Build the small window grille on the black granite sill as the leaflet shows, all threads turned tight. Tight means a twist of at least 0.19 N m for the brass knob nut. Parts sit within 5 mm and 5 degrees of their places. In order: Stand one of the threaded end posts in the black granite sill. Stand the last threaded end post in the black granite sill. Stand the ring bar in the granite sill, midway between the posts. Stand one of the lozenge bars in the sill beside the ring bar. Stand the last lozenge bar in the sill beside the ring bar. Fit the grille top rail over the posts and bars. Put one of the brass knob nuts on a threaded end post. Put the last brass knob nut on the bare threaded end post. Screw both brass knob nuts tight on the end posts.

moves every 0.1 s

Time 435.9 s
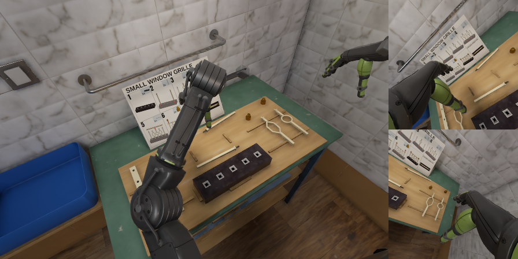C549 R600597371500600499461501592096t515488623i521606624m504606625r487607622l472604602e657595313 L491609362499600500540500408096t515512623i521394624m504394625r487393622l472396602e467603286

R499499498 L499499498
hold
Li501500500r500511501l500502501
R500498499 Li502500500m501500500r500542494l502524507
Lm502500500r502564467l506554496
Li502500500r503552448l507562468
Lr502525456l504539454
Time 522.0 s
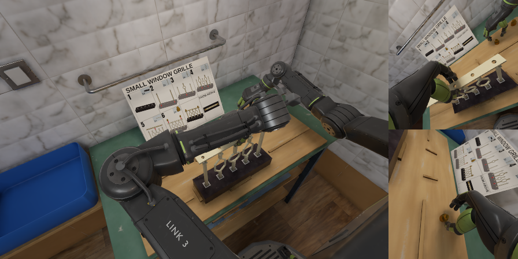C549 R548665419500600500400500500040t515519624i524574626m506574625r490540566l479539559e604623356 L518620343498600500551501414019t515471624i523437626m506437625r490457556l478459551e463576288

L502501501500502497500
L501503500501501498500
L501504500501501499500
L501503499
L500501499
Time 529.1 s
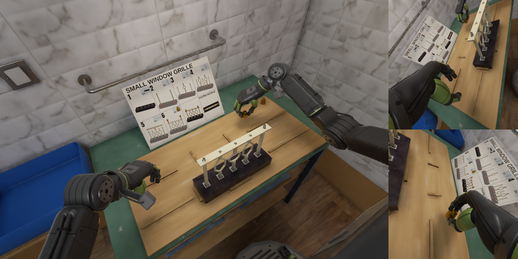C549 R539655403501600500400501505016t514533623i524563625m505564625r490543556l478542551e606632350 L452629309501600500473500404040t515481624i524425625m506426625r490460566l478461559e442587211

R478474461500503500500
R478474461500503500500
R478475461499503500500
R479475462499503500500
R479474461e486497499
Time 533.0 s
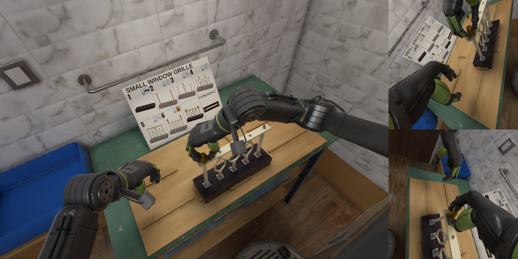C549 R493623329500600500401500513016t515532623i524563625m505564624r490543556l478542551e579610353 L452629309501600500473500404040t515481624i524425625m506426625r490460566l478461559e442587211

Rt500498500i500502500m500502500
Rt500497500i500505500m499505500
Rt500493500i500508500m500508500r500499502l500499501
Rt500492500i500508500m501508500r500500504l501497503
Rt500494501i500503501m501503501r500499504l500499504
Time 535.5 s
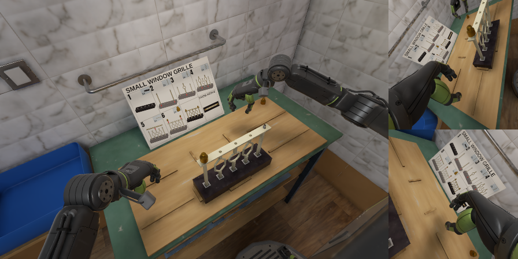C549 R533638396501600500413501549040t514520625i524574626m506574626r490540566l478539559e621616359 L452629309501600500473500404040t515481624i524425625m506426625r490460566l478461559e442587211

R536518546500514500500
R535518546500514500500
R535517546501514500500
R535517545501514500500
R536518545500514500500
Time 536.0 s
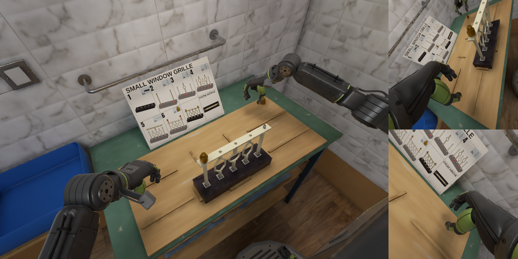C549 R552648421500600500429500570040t514520625i524574626m506574626r490540566l478539559e627616358 L452629309501600500473500404040t515481624i524425625m506426625r490460566l478461559e442587211

R536518545500514500500
R534518543501514500500
R531519540501512500500
R524519531501509500500
R517517522501507500500 L501499499
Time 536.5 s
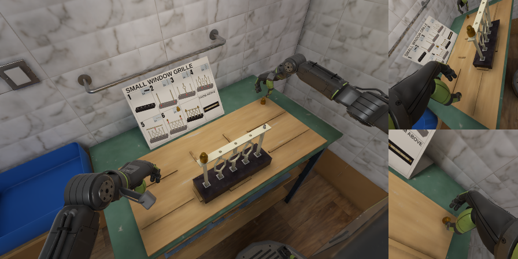C549 R569659442500600499446501584040t514520625i524574626m506574626r490540566l478539559e623615360 L452629309501600500473500404040t515481624i524425625m506426625r490460566l478461559e442587211

R508514511501504500500
R503509504
R501504500
R500500499
hold
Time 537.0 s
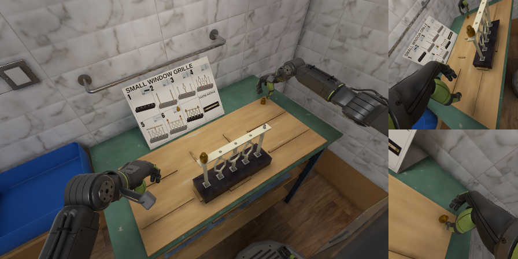C549 R572665447500600500450500587040t514520625i524574626m506574626r490540566l478539559e620615360 L452629309501600500473500404040t515481624i524425625m506426625r490460566l478461559e442587211

hold
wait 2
R500499498
hold
R500498499
hold
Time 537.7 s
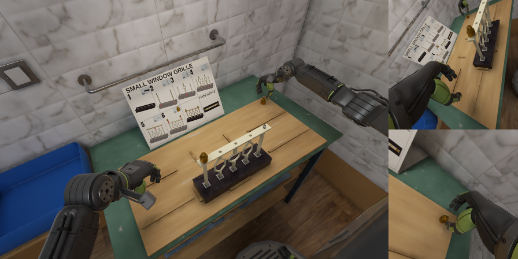C549 R571664447500600500450500587040t514520625i524574626m506574626r490540566l478539559e620615360 L452629309501600500473500404040t515481624i524425625m506426625r490460566l478461559e442587211

hold
R502503498
R502507497500501500500
R503512497
R503515496
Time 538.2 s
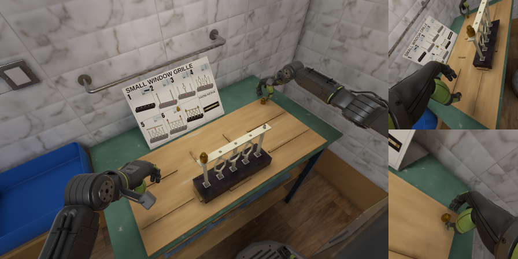C549 R572669446501600500451500587040t514520625i524574626m506574626r490540566l478539559e620616359 L452629309501600500473500404040t515481624i524425625m506426625r490460566l478461559e442587211

R502515497501500500500
R501513498t501508500i500493500m500494500
R501510498t501512500i500487500m500488500
R501506499t500506500i500491500m500491500
Rt500509498i499495499m500496499r500500499
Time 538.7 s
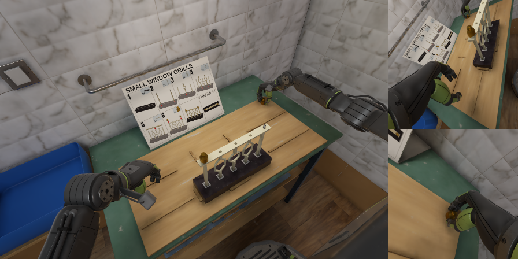C549 R572675446501600501451500587021t515529625i524564626m506565626r490540566l478539559e619619358 L452629309501600500473500404040t515481624i524425625m506426625r490460566l478461559e442587211

R501499499t501518494i498492497m500493497r500500497l501501498
R501499499t503528490i498488496m500489495
Rt503526490i498486495m500487494r500500497l501500497
Rm499486494r500500497l500500498
Rl500500498
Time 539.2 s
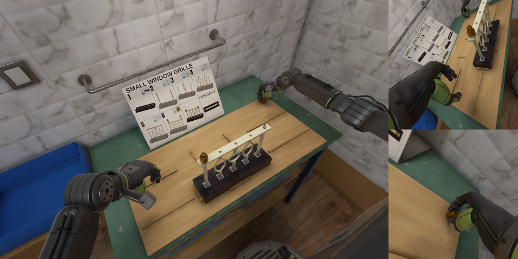C549 R572675446501600501451500587016t515533624i524563625m506565625r490540562l479540556e619619358 L452629309501600500473500404040t515481624i524425625m506426625r490460566l478461559e442587211

R501497499r500500497l500500498
R501495499l500501498
R501492499r500501497l500501498
R501489499
R501487499t502525490r500501498l500501498
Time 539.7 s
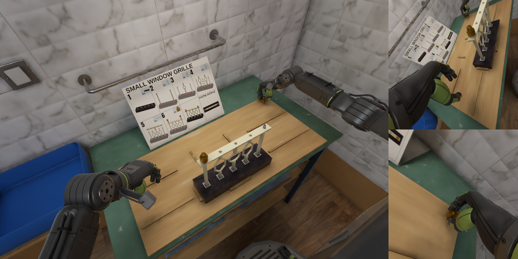C549 R573672446501600501451500587016t516533624i524563625m505565625r490541558l478541553e620619358 L452629309501600500473500404040t515481624i524425625m506426625r490460566l478461559e442587211

R501485499
R500487499
R500491499r499501499l500500499
R501495499
R501497499
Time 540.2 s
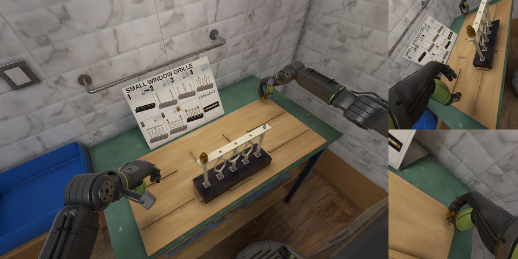C549 R573667446501600501451500587016t515533624i524563625m505565625r490542557l478541551e621617359 L452629309501600500473500404040t515481624i524425625m506426625r490460566l478461559e442587211

Rr500501499e500496502
hold
hold
R500496497500499500500
R499492494500497500500
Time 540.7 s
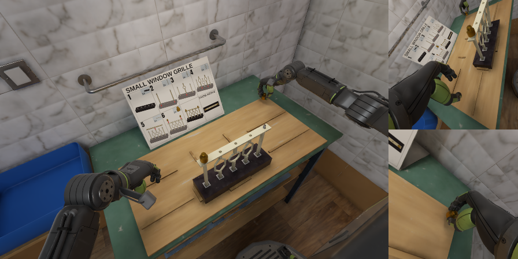C549 R572667445501600501450500587016t515533624i524563625m505565625r490543556l478541551e622616359 L452629309501600500473500404040t515481624i524425625m506426625r490460566l478461559e442587211

R498487488500493500500
R496483482500488500500
R494480475500482500500
R492477468500478500500
R491476465500476500500
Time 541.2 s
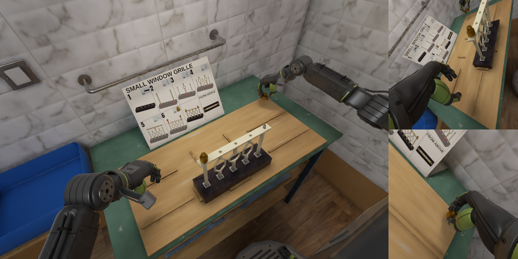C549 R569658435501600501429500571016t515533624i524563625m505565625r490543556l478541551e631616357 L452629309501600500473500404040t515481624i524425625m506426625r490460566l478461559e442587211

R491477464500475500500
R491477464500475500500t501524490
R490477464500475500500
R490476464499475500500
R490476464499474500500
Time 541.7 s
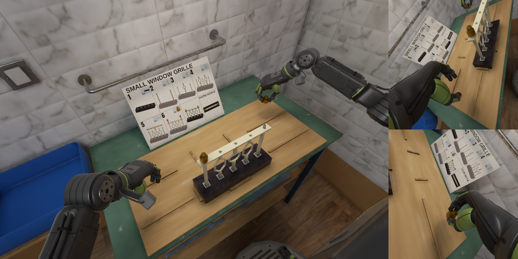C549 R564646415501600502405500531016t515533624i524563625m505565625r490543556l478541551e637615356 L452629309501600500473500404040t515481624i524425625m506426625r490460566l478461559e442587211

R490476465500474500500
R490476465500475500500
R490477464499475500500
R490477465499474500500
R489476465500474500500
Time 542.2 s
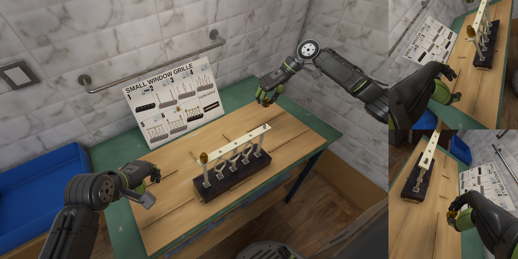C549 R558633395500600502402500479016t515533624i524563625m505565625r490543556l478541551e635612358 L452629309501600500473500404040t515481624i524425625m506426625r490460566l478461559e442587211

R489476465500475500500
R490477465499475500500
R490477465499475500500e483491507
R490478465500475500500e482490507
R491478465500475500500e479491506
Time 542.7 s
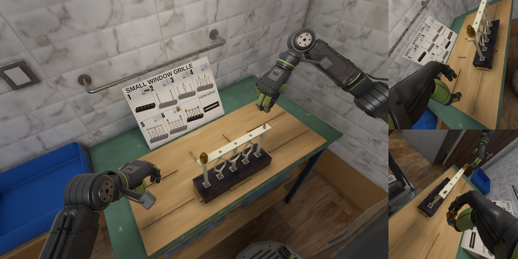C549 R551621376499600502423500436016t515533624i524563625m505565625r490543556l478541551e626608362 L452629309501600500473500404040t515481624i524425625m506426625r490460566l478461559e442587211

R491481466499475500500e481487506
R491485467500475500500e486482506
R492491470500478500500e490482505
R494496475499481500500e491484504
R496501481499485500500e492492502
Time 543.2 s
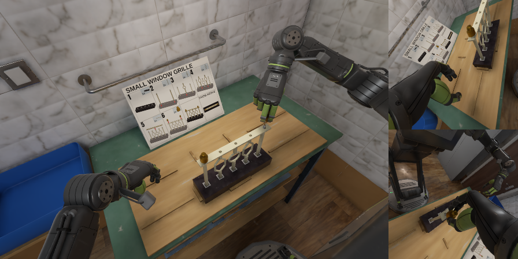C549 R547616361499600501453500412016t515533624i524563625m505565625r490543556l478541551e619599364 L452629309501600500473500404040t515481624i524425625m506426625r490460566l478461559e442587211

R498504487500490500500
R500505494500495500500
R501504498
hold
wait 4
R502500500
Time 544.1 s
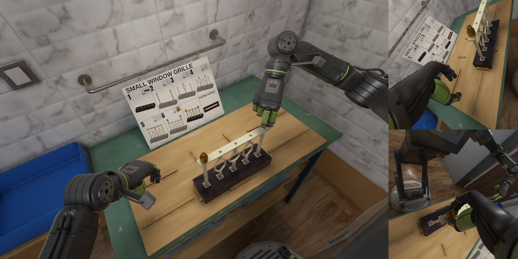C549 R546618358499600501462500408016t515533624i524563625m505565625r490543556l478541551e617600364 L452629309501600500473500404040t515481624i524425625m506426625r490460566l478461559e442587211

R503500500
hold
hold
hold
R501499500
R500500501
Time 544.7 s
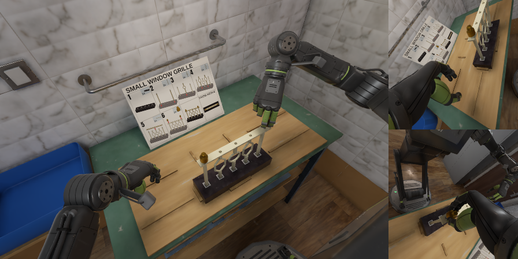C549 R546618358499600501462500408016t515533624i524563625m505565625r490543556l478541551e618600364 L452629309501600500473500404040t515481624i524425625m506426625r490460566l478461559e442587211

R499502502500500499500
R499504502
R499504501
R500505500
R501506500
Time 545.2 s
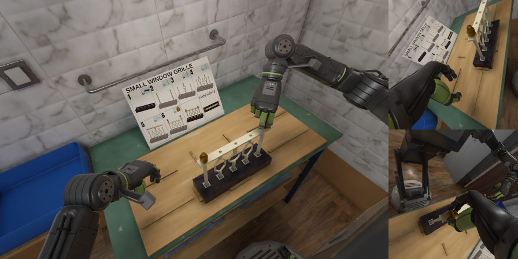C549 R545621359500600501462500408016t515533624i524563625m505565625r490543556l478541551e616601364 L452629309501600500473500404040t515481624i524425625m506426625r490460566l478461559e442587211

R502506500
R502504499
R501502499500500500500
hold
hold
hold
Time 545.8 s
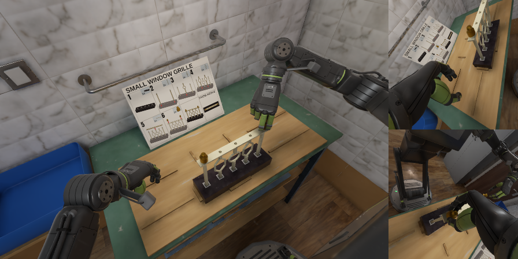C549 R545623359500600500462500408016t515532624i523562625m505565625r490543556l478541551e617602364 L452629309501600500473500404040t515481624i524425625m506426625r490460566l478461559e442587211

Rt500513496i499493498m500493498
Rt500500501i500499500m500499500
R502499500t500498500i500502500m500502500
Rt500497500i500504500m500504500
Rt500493499i500508500m500508500r500499502l500500501
Rt500492500i500508500m501507500r500497503l500499504
Rt500494500i500505500m501503500r500498506l500499503
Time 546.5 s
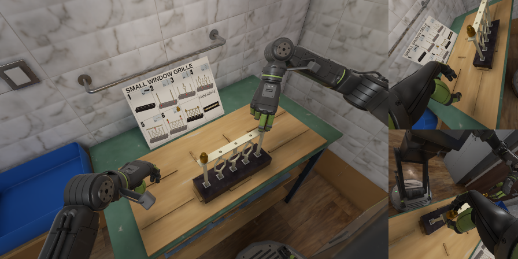C549 R545623359500600500462501408031t515525624i524570625m505572625r490541558l478541552e617602364 L452629309501600500473500404040t515481624i524425625m506426625r490460566l478461559e442587211

Rr500499504l501498505
Rr500500503l501500503
Rm500499500r500500502l500500503 L502498500500499500500i500501500
Rr500500502l500500502 L504497501500496500500t500495499i500503499m500502499r500500499
Rr500500502 L508494502500493500500t500499500i500501500m500500501r501500500
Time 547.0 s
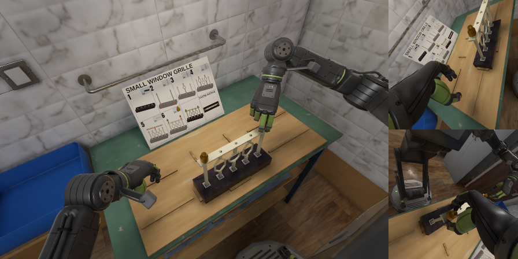C549 R545623359500600501462501408035t514522624i524572625m506572625r490540563l478540557e617602364 L452629309501600500474500403040t515481624i524426625m506426625r490460566l478461559e442587211

Rr500500502 L513491505500487501500t500494499i500503499m500503499r500500499
Rr500500502l501500501 L518489507500481501500t500502500i500499500m500500501r500500501
Rr500500502 L521486509500476500500e496495515
L523485510499474500500t500503501e494494522
Rl500499501 L524484511499473500500e495493530
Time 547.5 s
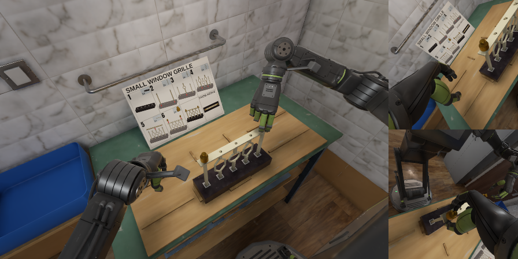C549 R545623359500600501462501408035t514522624i524572625m506571625r490540566l479540559e617602364 L462623313500600500511500401038t515480624i524427625m506427626r490460566l478461559e441585217

L524485511500472500500
L523484511500472501500
L523484510500473501500
L524486510500473500500
L524487510500473500500
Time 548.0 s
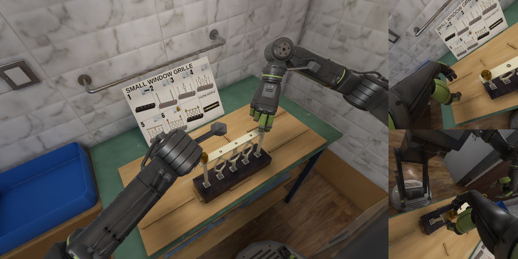C549 R545623359500600501462501408035t514522624i524572625m506571625r490540566l478539560e617602364 L474615320500600501559500419038t515480625i524427625m506427626r490460566l478461559e440580241

L523488510500473501500e513483555
L522489510500473501500e518473550
L522490509500472500500e522467545
L521491509500473500500e525465539
L520492508500474500500e527467534
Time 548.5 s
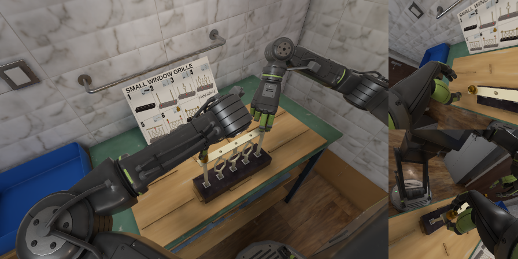C549 R546623359500600500462501408035t514522624i524572625m506571625r490540566l478539560e617602364 L485610325500600501589500454038t515480625i524427625m506427626r490460567l478461559e450565267

L518495507500476500500e527472529
L514501506500481500500e523479522
L510506504500487500500e517486515
L505508501500493500500e510492508
L502507499e504496502
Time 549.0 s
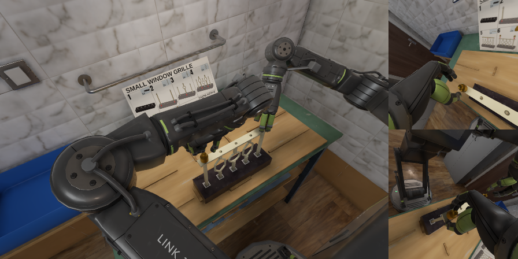C549 R546623359500600500462500408035t514522624i524572625m506571625r490540566l478539560e617602364 L493611329499600500599501487038t515480625i524427625m506427626r490460567l478461559e461555277

L500504499e501499500
hold
hold
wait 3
L500499498
L499499498
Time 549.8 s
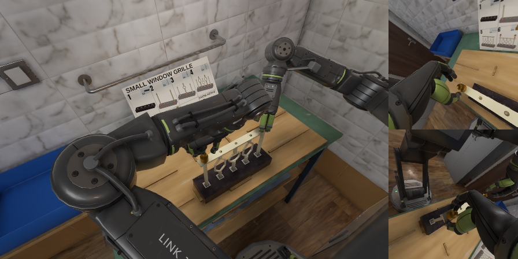C549 R546623359500600500462500408035t514522624i524572625m506571625r490540566l478539560e617602364 L493613329499600500599501488038t515480625i524427625m506427626r490460567l478461559e461554277

L499499498
hold
hold
L501502499e501498501
R499498498499500500500t501503500i500497500m500497500 L501506499e502496501
Rt501506499i500498500r500500499l500500499 L501511500500499499500e504495501
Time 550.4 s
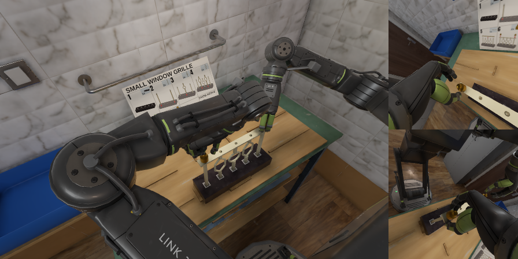C549 R545623359500600500462500408034t515523624i524571625m506571625r490540566l478539560e617602364 L493614329499600500599501488038t515480625i524427625m506427626r490460567l478461559e461553277

R499499499t500502500i500498500r500501500 L501514500e505495502
Rt501508499i500497500m500497499r500500499 L500512500e504496502
Rt500498500i500501500m500501500r500500501l501500500 L500510499t500495500i500504501m500504500e503497502
R500499498t501508498i500496499m500496499r500500499l501501499 L500508498e502500502
Rt499496501i500501500m500501501r500500501l500500501 L500505499i500504500
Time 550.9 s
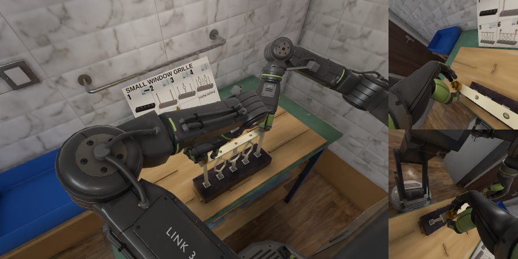C549 R545623359500600499462500408026t515528623i524569625m506568624r490540566l479539559e616602364 L493621329500600500599500488034t515478625i524428626m506429626r490460567l478461559e463551278

L500502499t500493499i500503499m500504499r500500499
Rm500502501l500500501 Lt500500499i500501500m500501500
Lt500501500
Lm500499500
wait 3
R499499498
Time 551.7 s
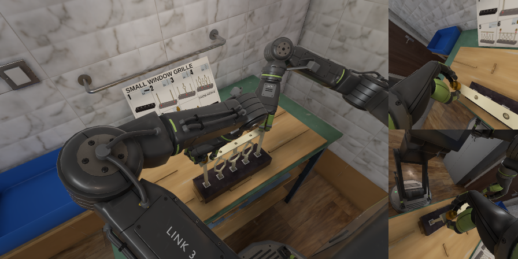C549 R545623359500600499462500408029t515525624i524569625m506569625r490540566l479539560e616602364 L493622329500600500599500488029t515475624i524431626m506431625r490460566l478461559e463552278

hold
hold
hold
R501499499500499500500t500506500i500496500m500495500 Lt500494500i500506500m500505500
L500499499500499500500e504494500
R500499499500498500500m500495500 L500499499500498500500m500505500e506491500
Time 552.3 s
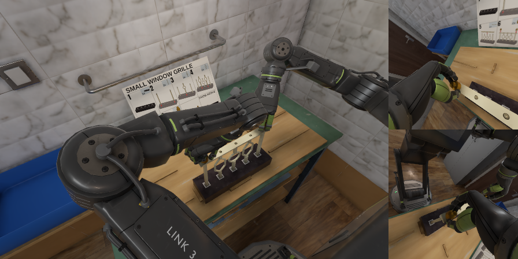C549 R545623359500600499462499407022t515529624i524566625m506565626r490540566l479539560e616602364 L493622329501600500599499489022t515471625i524435626m506435625r490460566l478461559e464551278

Rt500499500i500496500m500499500 Lt500494499i499504499m500502499e505492500
R500499498500500500500t500506499i500499500m500497499r500500499 L500499499500500500500t502484495i499508497m500507497r500500498l501500498
R500499498500504500500t501517495i499494499m500492497r500500497l500500498 L500499499500504500500t503475491i498512496m499511495r500500497
R500499499500513500500t503525491i499491497m500489495l501500497 L500499499500512500500t503479492i498510496m499510496l501500497
R500499499500523500500t502518494i499493498m500491496r500500497 L500499498500523500500t502480493i498512496m499511496r500500497
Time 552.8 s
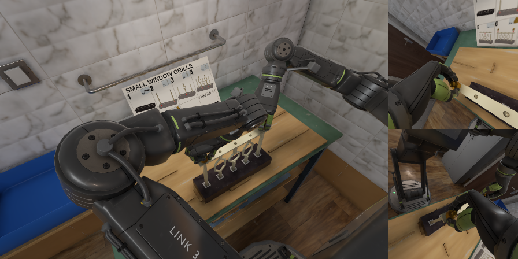C549 R545623359500600499456499410018t515531624i524564625m507564626r490540564l479539558e618602364 L493622329500600500598500482017t516468624i524437625m506436625r490460563l479461557e464549277

R501499498500536500500i499492498m499489496r500500497l501501497 L501499498500536499500r500500497l500500498
R501498498500547500500r500500497e539499494 L501499498500547499500t501478492i498513496m500511496l500500498
R500498498500552500500r500500497l500500498 L500499498501552499500t500478492r500500497l500500498
R500499498500553500500t502518494r500500497l500500498 L500500499500553499500t500480493i498511497m501510496l500499498
R500499499500551500500l500500498 L500500499500551499500t500481494i499510497m501509497r500499497l500499498
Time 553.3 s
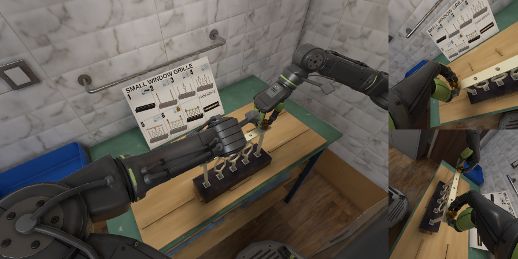C549 R545623359500600500403500474017t515531624i524563625m506564626r490540560l479540555e636602361 L493622329501600499551499414016t516469624i524438625m505437625r490460559l479460554e450555258

R500499499499548500500t502517495m500490496r500501497l500501498 L500500499500549499500t500484495i499509497m500508497l500499498e482518462
R499499499499545501500 L500500499500545499500t499486496i499508498m500506498l500499498
R500499499500541501500t502515496i499495498m500491497l500501498 L501499500501541500500t499488496i498506498m500505498r499499499
R500499499500539500500t502514496m500492497r500501499 L501499500501539500500t499489497i499505499l500499499
R500499499499537500500t502513496i499496498m500493497 L501499499500538499500t500490497m500504498r500499499
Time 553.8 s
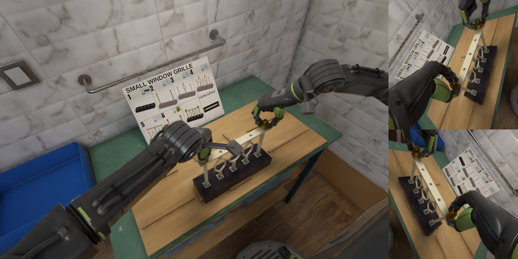C549 R545623358499600500412499547018t515531624i524563625m506564626r490541557l478541552e637600361 L493622329500600499479499402017t515470624i524438625m506437625r490459557l478459552e443563244

R500499499499537500500t502512497i499497499r499501499l500501499 L501499499500537499500r500499499e496521505
R500499499500538499500r499501499e466494509 L501499499501538500500
R500499499500541499500t502515496i499495499m500491497e463479510 L501499499501542500500i499504499m500504499r500499499
R500500499499544499500t502517495i499494499r500501499e462465509 L502498499501545500500t500487496i499505498m500505498
R500500499499547499500t502516495i499494498e458457506 L502498499500548499500t500486496
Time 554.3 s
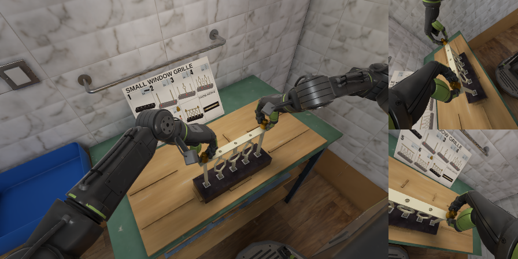C549 R545623358498600500466499594018t514531624i523563625m507564625r490542556l478542551e620591365 L492622329499600499419499442018t515470624i524438626m506437625r490458556l478458551e442573251

R500500499499550499500t503514496i499495499m499492497e458442500 L502498499500550499500
R501500499500552499500t503512497i499496499e458437493 L502498499501552500500t501485496i498506498m500506498
R502500499500553499500m499492497e460446488 L503498499501553500500t501483495i498507498m500507498
R502500499499546499500t503511497i500496499e467462487 L503497499500546500500
R502499499499536499500t502510498i500497499m500493498e477474489 L502497500500536501500t500485496i499507498m500506498
